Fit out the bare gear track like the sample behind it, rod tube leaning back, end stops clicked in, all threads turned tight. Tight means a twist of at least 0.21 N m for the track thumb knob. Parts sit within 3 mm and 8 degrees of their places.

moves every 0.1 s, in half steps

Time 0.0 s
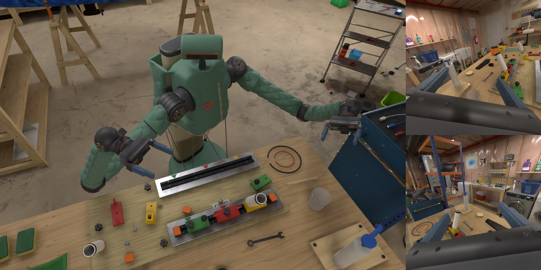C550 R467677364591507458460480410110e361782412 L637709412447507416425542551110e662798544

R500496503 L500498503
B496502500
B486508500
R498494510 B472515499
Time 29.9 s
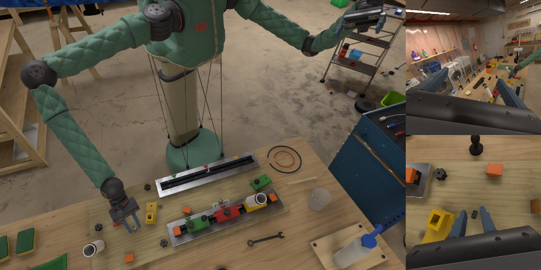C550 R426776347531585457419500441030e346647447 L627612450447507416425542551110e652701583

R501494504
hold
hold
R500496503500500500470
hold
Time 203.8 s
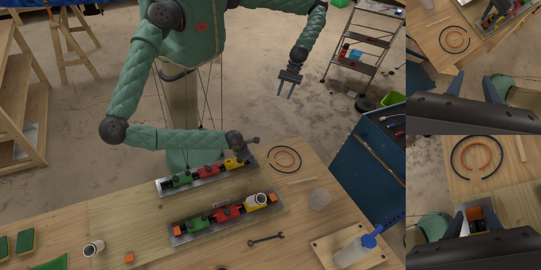C550 R559770436549586517532500405048e410691417 L602726499476586456413500549042e667672638

R485448487499504499500e489470491
R466440471499512499500
R447450457500520500500
R428468441500526500500
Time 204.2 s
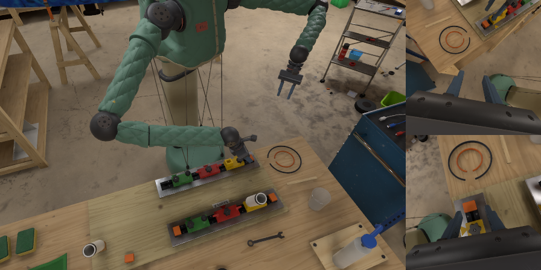C550 R553760430550585512524500403052e402684416 L602726499476586456413500549042e667672638

R420482430500530500500
R414494424500532500500
R412496421499532499500
R414498427499530499500
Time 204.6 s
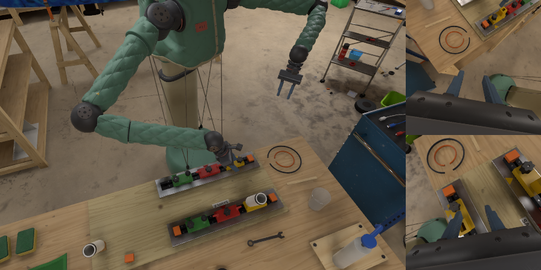C550 R536759415552585501503500400052e385676421 L602725499476586456413500549042e667672638

R414496424499532499500e445462521
R416498426499532499500
R414498427500532500500
R413498426500532500500
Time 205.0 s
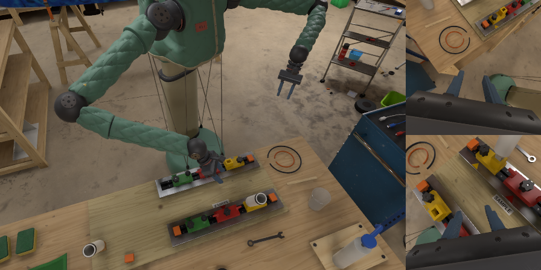C550 R520759401552585491483500401052e373668427 L602725498476586456413500549042e667672638

R412494424499532499500
R413496426499532499500
R412496424499532501500
R412496424499534501500
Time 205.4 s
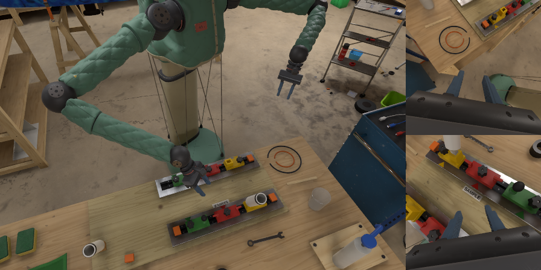C550 R500758383548585477458500409052e363660432 L602725498476586456413500549042e667672638

R413496428499532499500
R410496426499532499500
R412496427500532500500
R414496427499532501500
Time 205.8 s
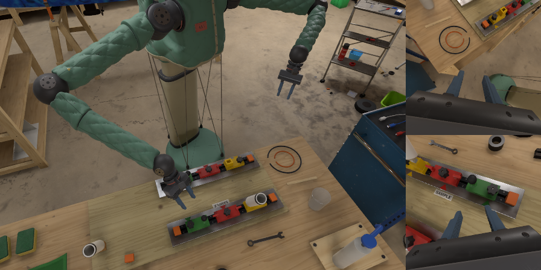C550 R482759367542584467439500421052e357654436 L602726498476586456413500549042e667672638

R410496426497532500500
R410496428499532499500
R410494428500532500500
R410494426499532501500
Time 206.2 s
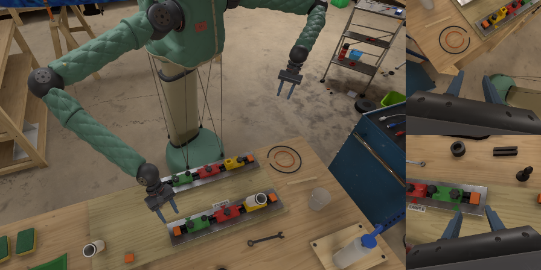C550 R463758351534584458422500437052e354650439 L602726498476587456413500549042e667672638

R412496427499534501500
R412496427499534499500
R412496430499532499500
R410496428497532500500
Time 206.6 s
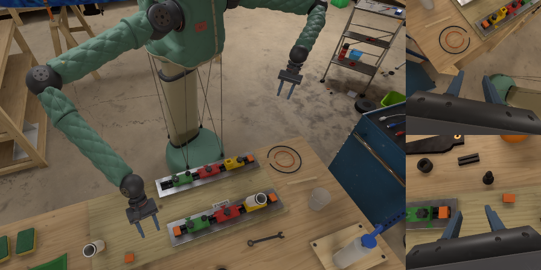C550 R447758337525584452411500455052e353649440 L602726498476587456413500549042e667672638

R412498430499532501500
R419504437499528501500
R428510444500526500500
R451520464499518499500
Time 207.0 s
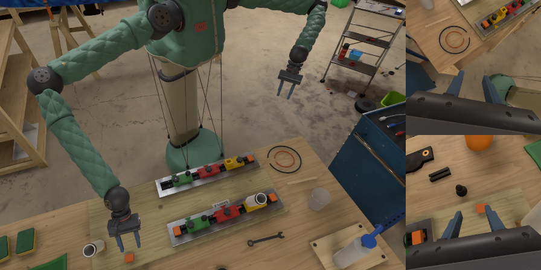C550 R428760322513584447403500476052e354651439 L602726498476587456413500549042e666672638

R472526480499510501500
R490518496499504501500
R497502500
hold
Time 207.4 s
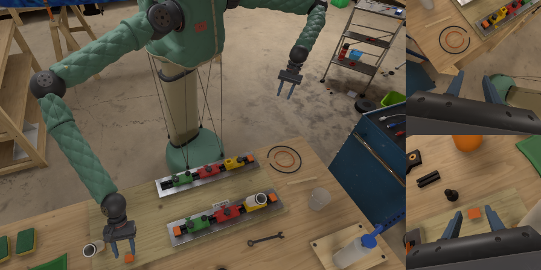C550 R424764318510584446402500481052e355653438 L602726498476587456413500549042e667672639

hold
hold
hold
R503496503
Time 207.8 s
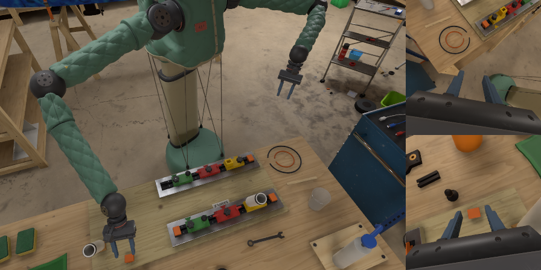C550 R424764319510584446402500481052e355653438 L602726498476586456413500549042e666672639

R503494503
hold
hold
hold
R504514501
